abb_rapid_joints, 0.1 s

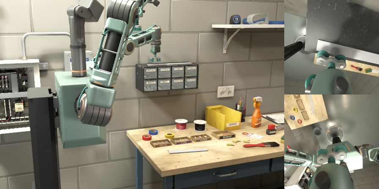R joints 165 2 58 69 -44 -110 99, 317 30 1606, 0 0 -100, 0 -100 0, 40. L joints 128 19 -21 29 40 -98 24, 609 556 1401, 0 1 -100, 100 0 0, 40. Torso joints 836. Camera -116 -1303 1641, 32 92 -23, 95 -32 0
T_ROB_R: MoveAbsJ [165.0,2.0,58.2,68.8,-43.6,-110.1,99.0], vmax, fine, tool0;
T_ROB_R: g_MoveTo 40.0;
T_ROB_L: MoveAbsJ [128.0,18.6,-21.0,29.0,39.8,-98.1,23.5], vmax, fine, tool0;
T_ROB_L: g_MoveTo 40.0;
Set_torso [836.3];

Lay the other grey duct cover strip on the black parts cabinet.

T_ROB_R: MoveAbsJ [165.0,2.2,58.1,69.0,-43.8,-110.0,99.0], vmax, fine, tool0;
T_ROB_L: MoveAbsJ [132.0,13.5,-17.6,37.0,49.0,-95.0,19.7], vmax, fine, tool0;
